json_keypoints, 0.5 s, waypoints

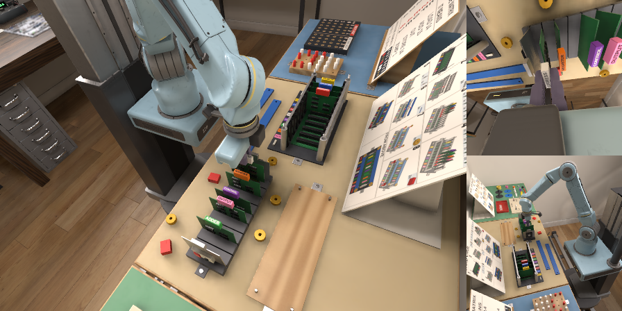R 437 -223 125, 0 3 -100, -1 -100 -3, 9. Base. Camera 629 -546 567, -37 53 -76, 88 46 -11
{"arm": {"points": [437.0, -227.1, 244.6, 437.5, -209.1, 125.1, 437.2, -237.6, 124.2]}, "base": [0.0, 0.0, 0.000]}

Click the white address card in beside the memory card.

{"arm": {"points": [442.4, -209.7, 327.0, 442.8, -199.7, 207.0, 442.6, -219.7, 207.0]}}
